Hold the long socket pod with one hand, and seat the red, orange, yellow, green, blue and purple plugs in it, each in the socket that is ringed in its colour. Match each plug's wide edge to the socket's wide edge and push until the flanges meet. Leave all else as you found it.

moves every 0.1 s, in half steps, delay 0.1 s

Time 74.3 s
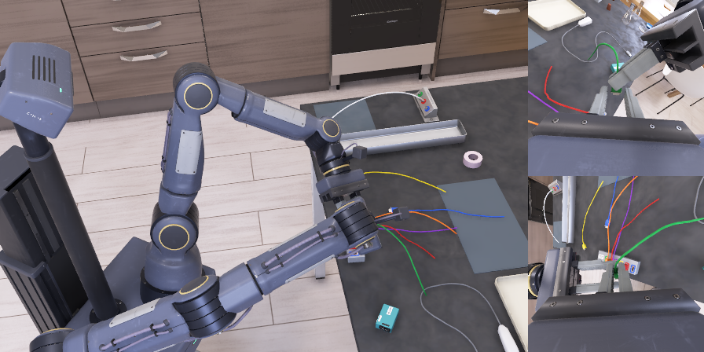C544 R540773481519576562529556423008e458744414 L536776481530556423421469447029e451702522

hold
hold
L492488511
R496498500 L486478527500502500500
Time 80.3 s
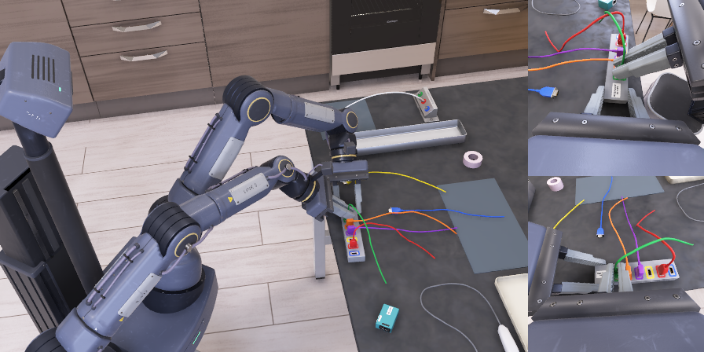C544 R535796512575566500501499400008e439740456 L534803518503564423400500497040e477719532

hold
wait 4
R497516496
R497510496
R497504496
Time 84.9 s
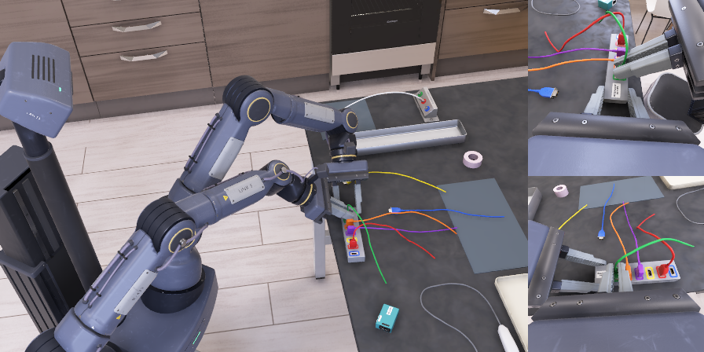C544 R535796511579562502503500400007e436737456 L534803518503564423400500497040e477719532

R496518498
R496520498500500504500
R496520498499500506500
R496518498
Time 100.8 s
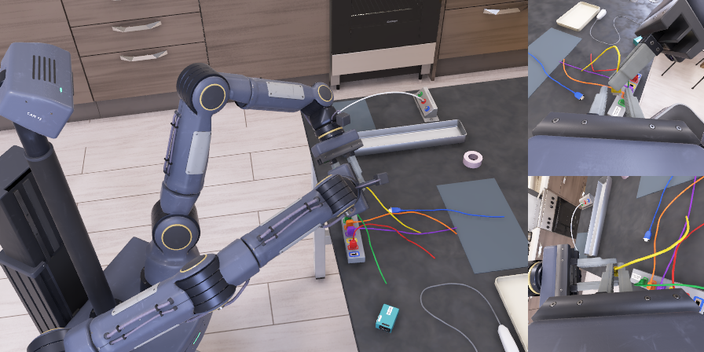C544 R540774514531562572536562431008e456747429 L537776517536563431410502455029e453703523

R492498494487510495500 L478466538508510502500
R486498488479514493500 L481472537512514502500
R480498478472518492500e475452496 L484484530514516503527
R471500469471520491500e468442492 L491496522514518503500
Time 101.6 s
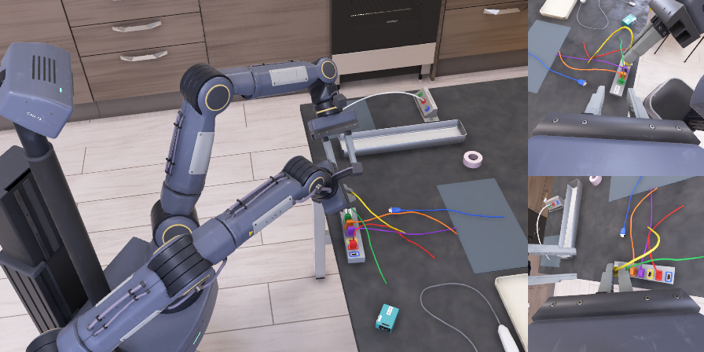C544 R533775506548576543524536410008e446729427 L532772528520574436404503474046e457705524

R476530460470520493500e466474530 L504556488512518504500
R483542464470520493500 L504570484511520506500
R492548471471518494500 L503576481512520504500
R500550482476516494500 L501574480512516504500
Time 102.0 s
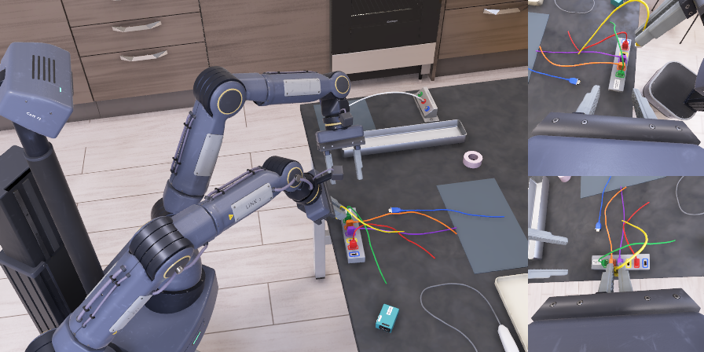C544 R528783497558580516510512401008e438723435 L534786525507581442401502490056e467709524

R505540491480512494500 L500556482508512502500
R502524496488508496500 L499532488
L497510496502502501500
R498498499500500500500
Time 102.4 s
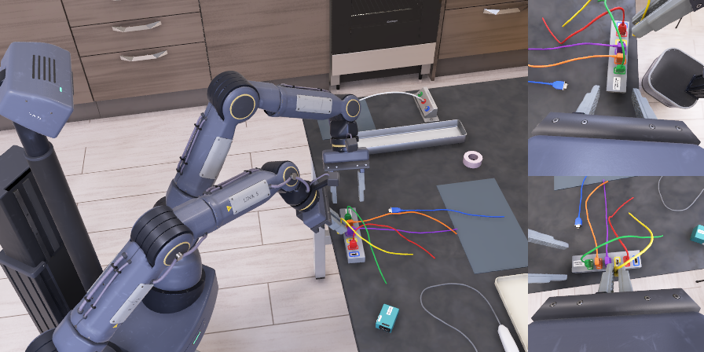C544 R529790496560580502503500400008e438726441 L534796523502583445400501498056e470711524

hold
L498498499
hold
R496498498
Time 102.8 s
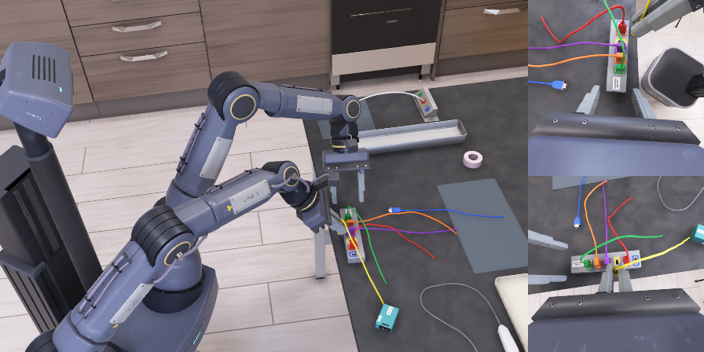C544 R529790495560580502503500400008e438726441 L534796523502584445400500498056e470711524

hold
hold
R501498498 L498514487
R505498498 L499530477500498500500
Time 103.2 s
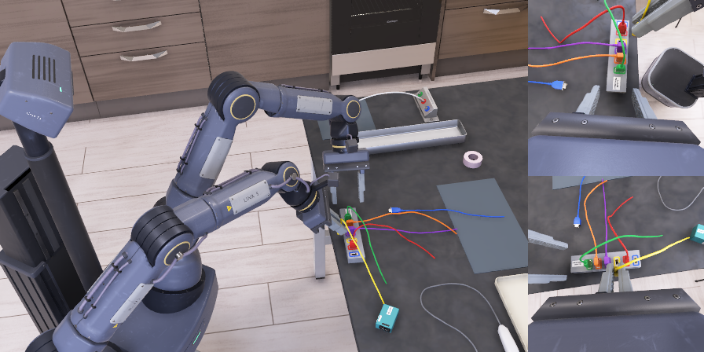C544 R529791495560580502503500400008e438726441 L534796523502584445400500497056e470711524

R505500498 L499534472
R505500498 L498528478502498501460
R505500498 L498514487500498500460
R508500497 L498504495500500500460
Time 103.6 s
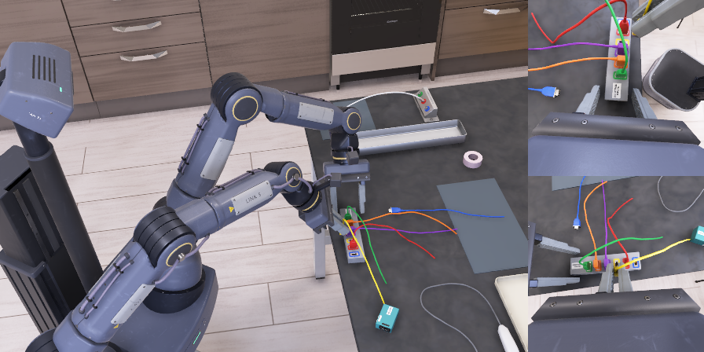C544 R530791495560580502503500400008e439727441 L534803518502584445400500496056e472712523

R507500499 L498498499500500500460
R505500498 L498498499500500500460
R507502499
R509506500
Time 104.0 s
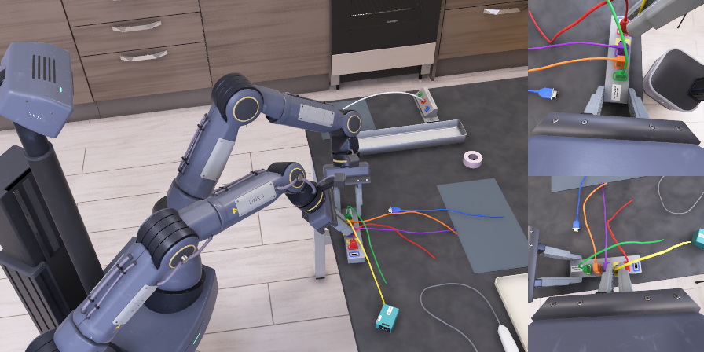C544 R532791495560580502503500400008e440729441 L534804517502584445400500496040e472712523

R509514500
R509518500
R505516498501498498500
R500512500
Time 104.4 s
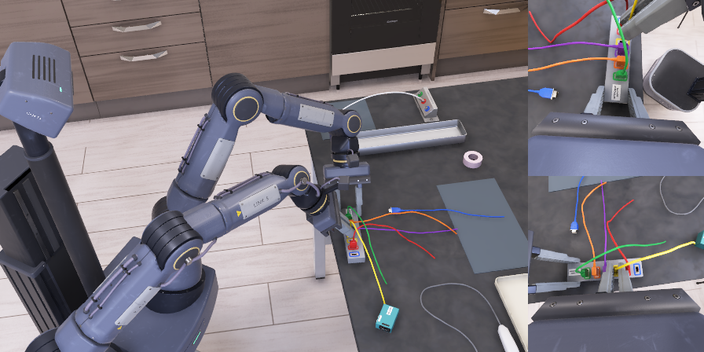C544 R535794495560580502503500400008e442732442 L534804517502584445400500496040e472712523

R498504499
hold
hold
hold
R497500501498500499500
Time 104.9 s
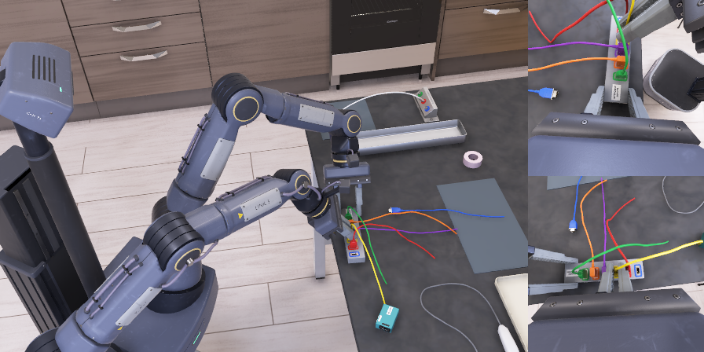C544 R535796495561580503504500400008e442732442 L534804517502584445400500496040e472712523

R497502501
R498504499
R498504499
R500504500
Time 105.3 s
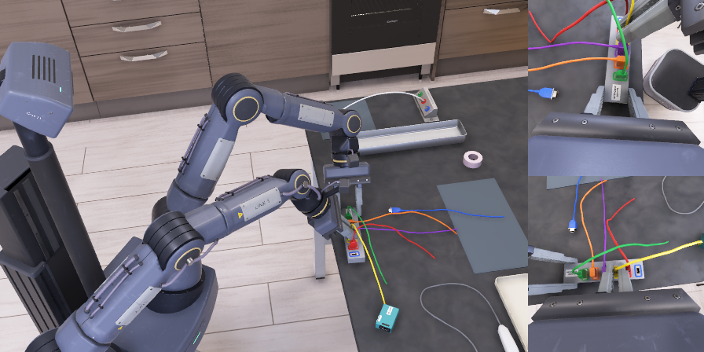C544 R535796495561579502504499400008e442732443 L534804517502584445400500496040e472712523

R500504500
R503504499
hold
hold
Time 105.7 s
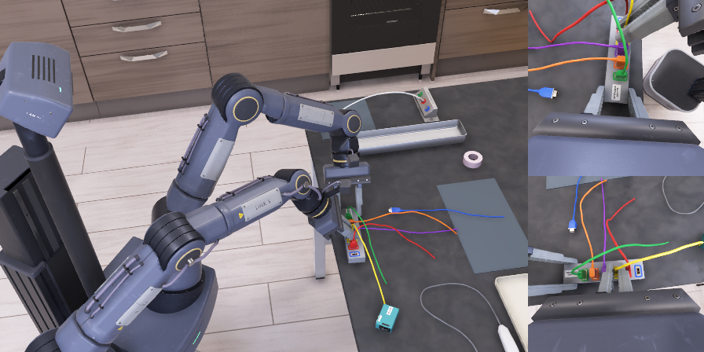C544 R536796495561579502504499400008e443733443 L534804517502584445400500495040e472712523

hold
R498508499
R498512499
R496516498
R496518500501500503500
R496520500
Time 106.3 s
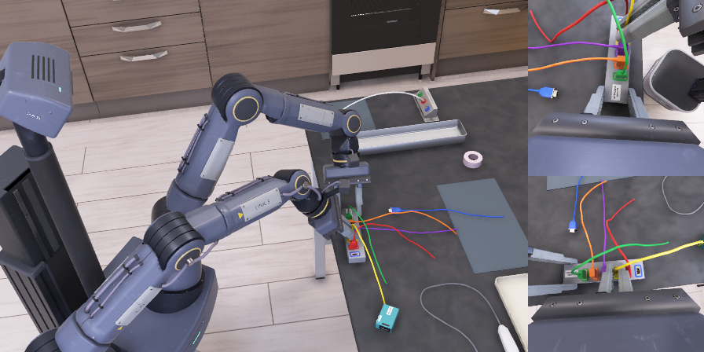C544 R536796495562579502504500400008e443733443 L534804517502584445400500495040e472712523

R496516500500500504500
R496518500
R496520500500500504500
hold
R496518500
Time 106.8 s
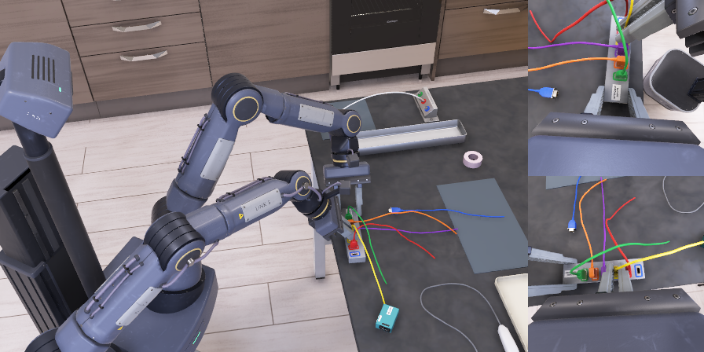C544 R536797495561579502504500400008e443733443 L534804517502584445400500495040e472712523

R496518500
R496520500
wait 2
R496506500
R496494500
R496490500
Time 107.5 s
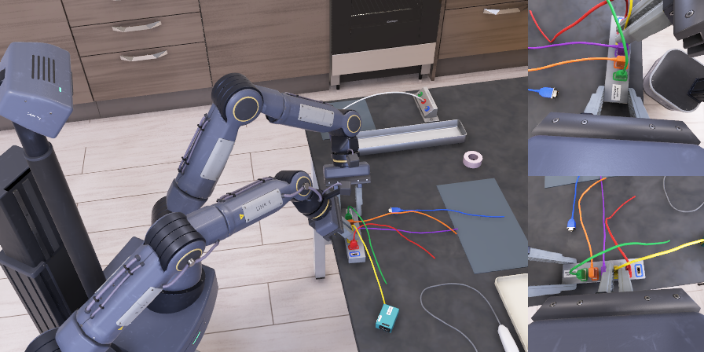C544 R536797495560580502503500400008e443733443 L534804517502584445400500496040e472712523

hold
hold
hold
R498496499
R498498499502500496510 L498500499503500499514
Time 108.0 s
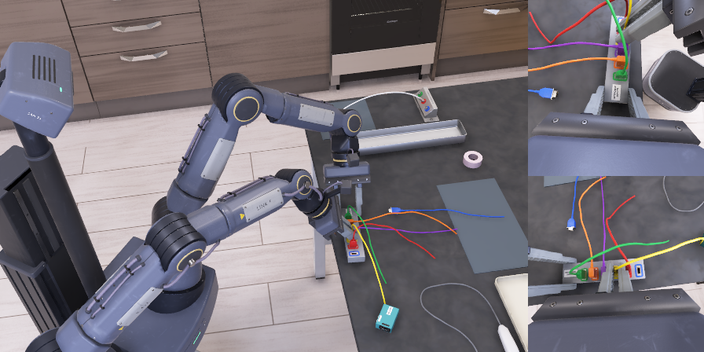C544 R535797495559580502504500400008e443734443 L534803517502583444400499496040e472712524

R498498499502500496505
hold
hold
hold
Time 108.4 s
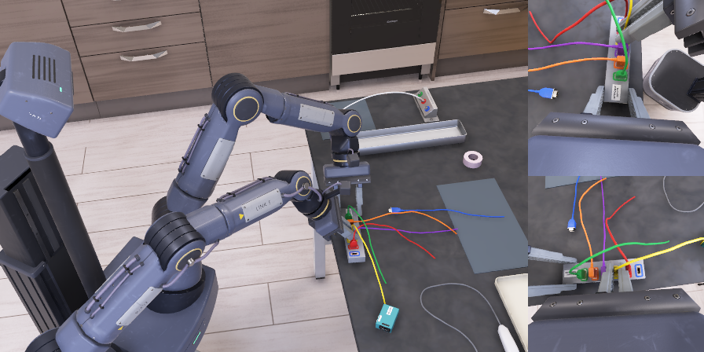C544 R536797495561580502504500400011e443733443 L534803517502583445400499496048e472712523

hold
R496498498 L497496501
R489486499 L496488503
R480470499499500502500 L497478505
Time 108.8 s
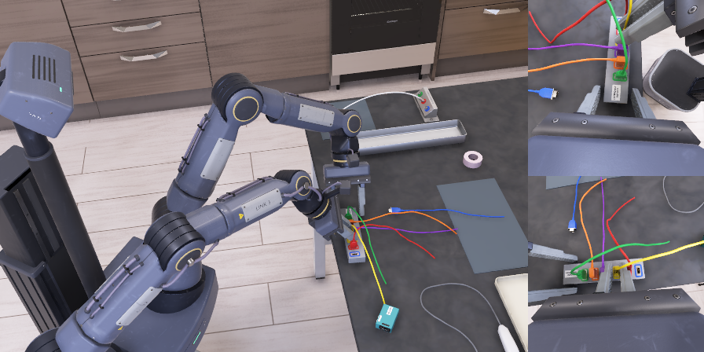C544 R535797495561580502504500400013e443733442 L534803517502584445400500496054e472712523

R471458499 L498468508
R468454497497496501500 L499460511502496501500
R467454494495488497500 L499444506505486507500
R467456490489480494500 L502432501510476514500
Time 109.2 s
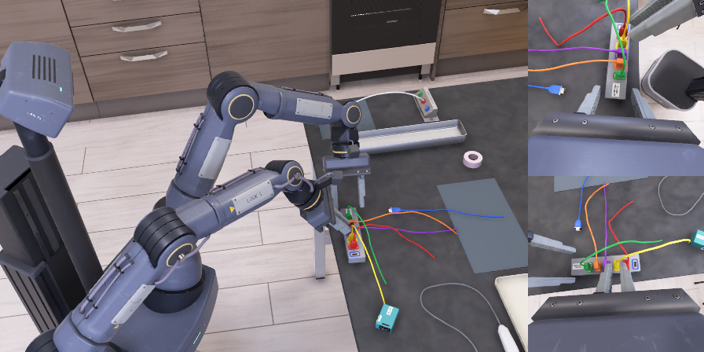C544 R530788495560580503506499400013e439727441 L534796519502584446400499494054e470710523

R465456484489474492500 L505432498513472518500
R462458478487474491510 L512438499513470518475
R459458470488474489500 L516448499514468516500
R454458467488474489500 L519456499514468516500
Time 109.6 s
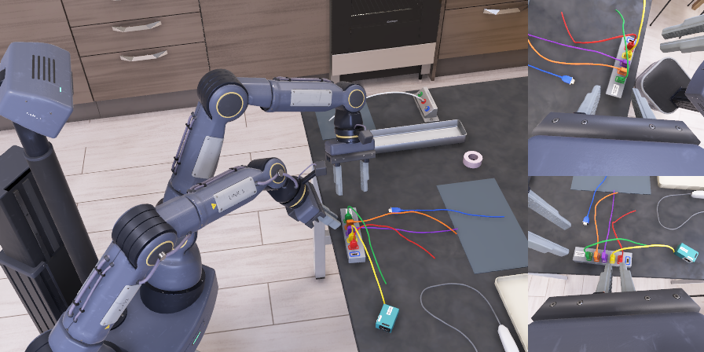C544 R523780491564576507523490403013e433718434 L536783519502589454404488473053e465707521

R452458459488476489500 L522462498512468515500
R451460456487476491500 L525470500511468513500
R446458452485476490500 L527478500514466512500
R444458448486476488500 L528484499514466512500
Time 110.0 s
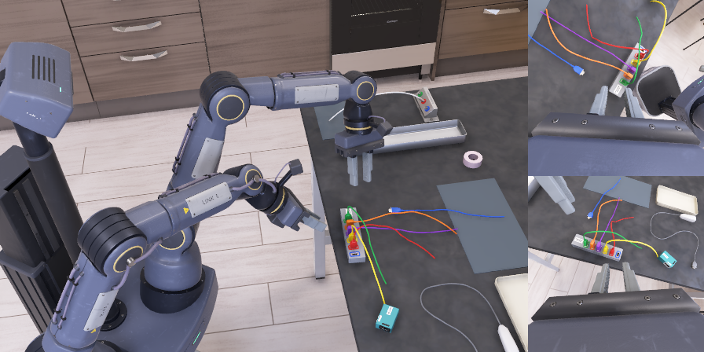C544 R513771483568572512539479410023e422707423 L542776520502593463415482450029e466707519

R442458443486476488500 L530490500512466511500
R441460440486478488500 L531498501512466511500
R441460440484478487500 L530504500513466509500
R439460439484478487500 L530510500513466509500
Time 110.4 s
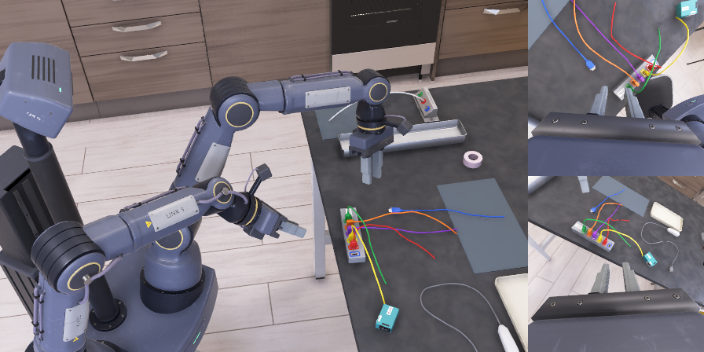C544 R500762470573567518552464423023e405698406 L549775520502597474434482427029e473709515

R437458435484478487500 L530516500514466507500e534518473
R437460435484478487500 L529522501514466507500e534518473
R437460435484478487500 L527528500513466505500
R439460436485480485500 L524534501513464505500
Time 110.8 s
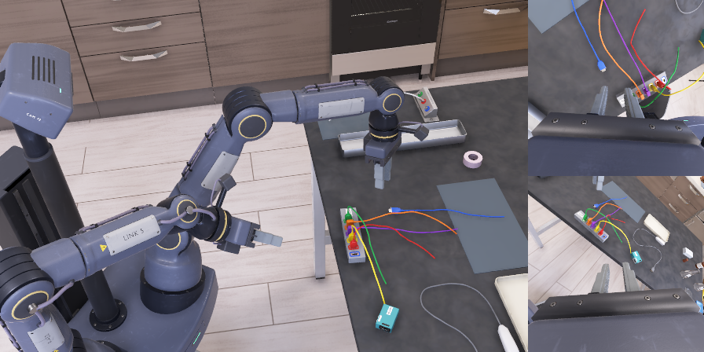C544 R487753456576561522559450437023e387697391 L556780520501599484456486411029e479713510

R439460439483480484500 L520540501513466505500
R439458439483480484500 L520546501514466503500
R440460442483480484500 L516552499512464502500
R445462446482482486500 L511554501513466500500
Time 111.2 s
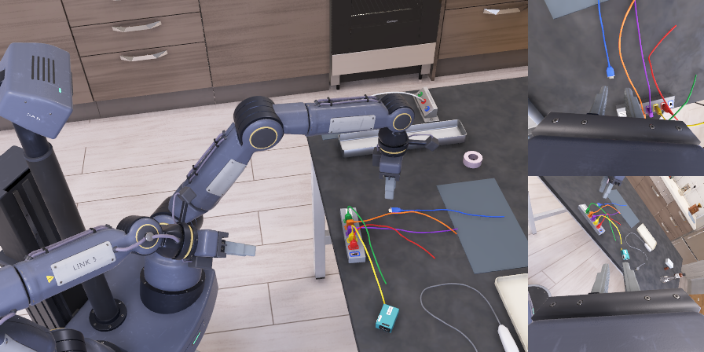C544 R476746445579556526561438450023e371699384 L560788520501600493477494403029e484715506

R453466455486484488500 L504548500512472499500
R462472464489488490500 L502540501509478500500
R479486480494492495500 L499522502504486500500
hold
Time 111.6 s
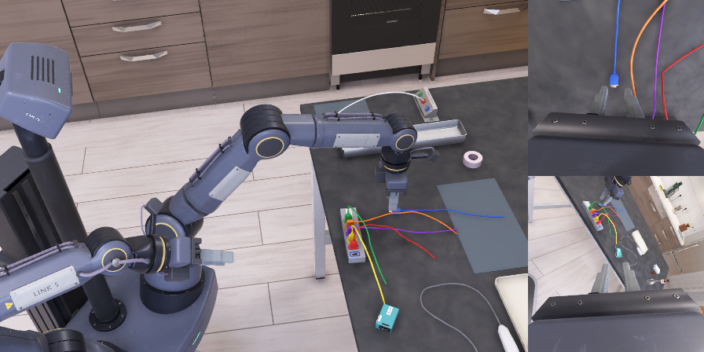C544 R468740436580552530560429463023e354705379 L561798520501600500496500400029e487718502

R498498499 L498498499
hold
hold
hold
L498516504
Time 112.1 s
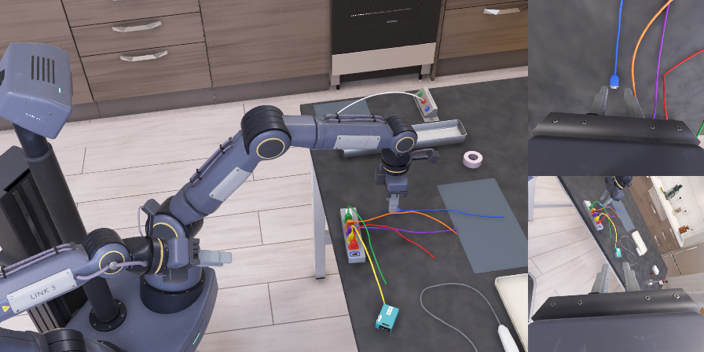C544 R468739436580552530560429464023e353706379 L561798520501600501497501400029e487718502

L498532508499500502500
L499534506
L498524504
L496512498
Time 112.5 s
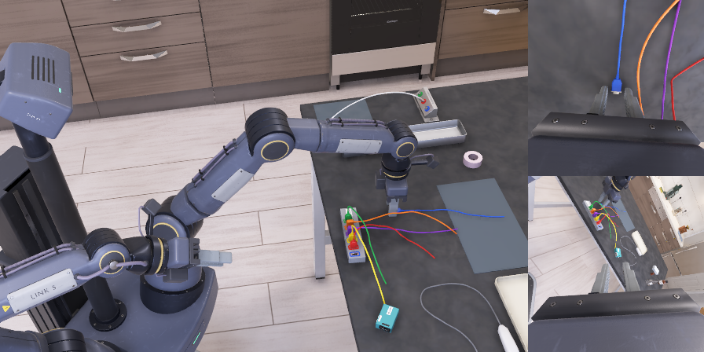C544 R468739436580552530560429464023e353706379 L561805521500600500497500400029e490720502

hold
L498498499
L498498499500500500471
hold
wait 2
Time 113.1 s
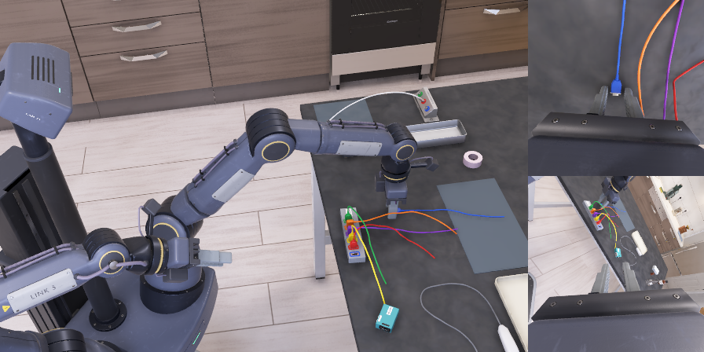C544 R468739436580552530560429464023e353706379 L561806521500600500497500400022e490721502

hold
hold
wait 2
R501500503499500497500 L499486502498498499500
R509502505497502496500 L499472502498492499500
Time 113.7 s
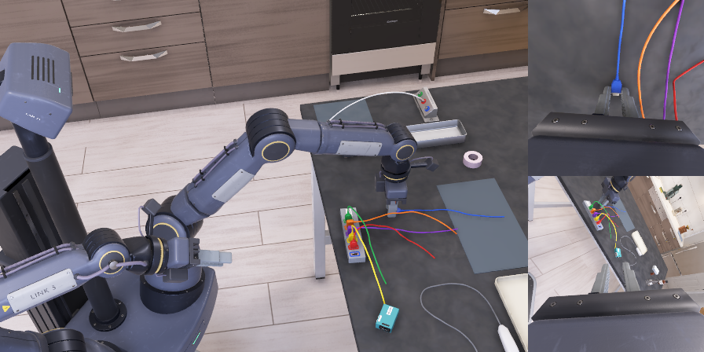C544 R468739436580552530560429464023e353706379 L561805521500600500497500400018e490721502

R521508511494504495500 L498466499498478499500
R535514519493504492500 L497468494500468500500
R543518522492504489500 L497470489500462500500
R544518523492504489500 L495468484499462502500
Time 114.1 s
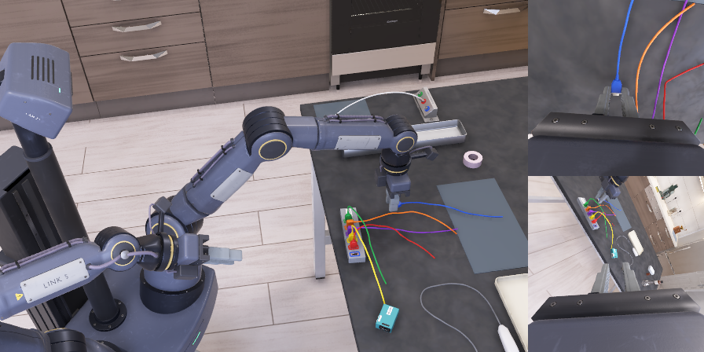C544 R474742439583549526556425465023e358703381 L561799521500600499514499401018e488719502

R543518525492504489500 L494466481499460502500
R543518525493502487500 L493468478499462502500
R544518528493502487500 L494470472500462500500
R545520526492504489500 L493470469500462500500
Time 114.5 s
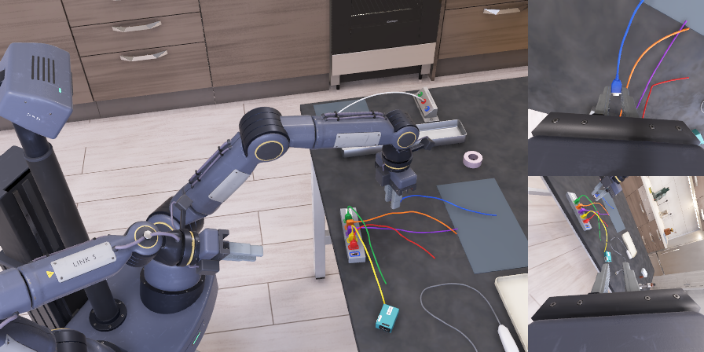C544 R485747445588543521548418469023e376699385 L560792516500600499545499411018e486717499

R547520527490506488500 L494470468499460502500e493494474
R547520527490506488500 L493470465499460502500
R547518527492504489500 L493472462499462502500
R545518526492504489500 L492472460499462502500
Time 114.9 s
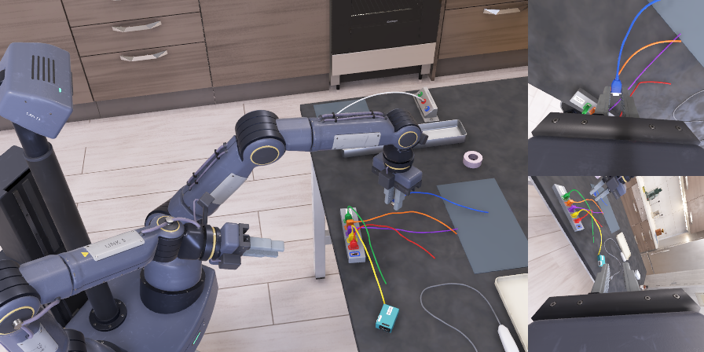C544 R494751450591539515541413473023e388697389 L560787509499600498566499425018e485715495

R545518526492504489500 L492472460502462501500
R545520526492506489500 L493474458502462501500
R548520525491506491500 L491474457499460502500
R545520526489504490500 L491474457499460502500
